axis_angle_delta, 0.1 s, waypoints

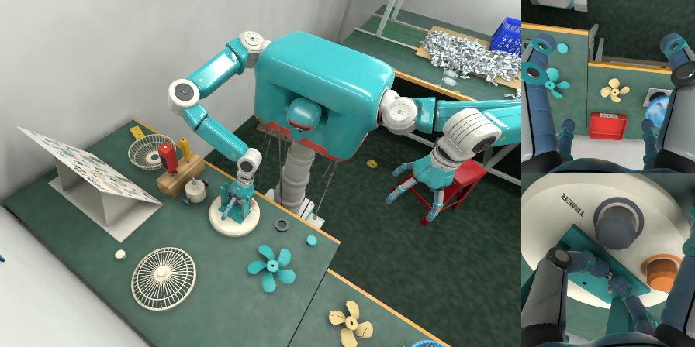R 394 -55 30, 28 0 -96, -1 100 0, 5, tips 0 -9 110, 90 0 113, 0 10 110, -90 0 113. L 261 397 368, -1 0 -100, -79 61 0, 124, tips 0 69 123, 69 0 124, 0 -69 124, -69 0 124. Base. Camera 823 265 901, -55 -31 -78, -57 82 8

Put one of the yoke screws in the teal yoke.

right position: 0.0 0.1 -0.2; rotation: -0.52 -0.84 -0.15 0.1; gripper: 0.9; thumb: 0.0 -0.2 0.0; index: 0.0 0.0 0.0; middle: 0.0 0.3 0.0; ring: 0.0 0.0 0.0
left position: 0.0 0.0 0.0; rotation: 0.57 -0.27 -0.78 0.4; gripper: 12.5; thumb: 0.0 -0.1 0.0; index: 0.0 0.0 0.0; middle: 0.0 0.0 0.0; ring: 0.0 0.0 0.0
base: 0.0 0.0 0.0
